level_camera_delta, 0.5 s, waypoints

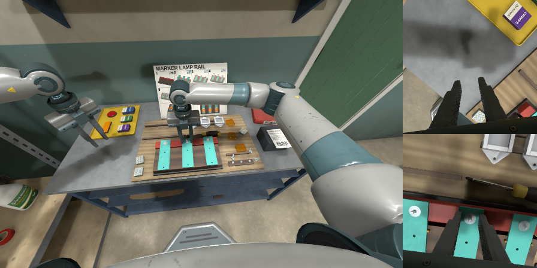R -71 514 407, 0 100 0, 99 0 11, 33. L -415 432 341, 0 100 0, 53 0 85, 33. Base. Camera 580, 0 76 66, 100 0 0

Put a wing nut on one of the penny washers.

R549467488500478500499 L500500500 B500500500
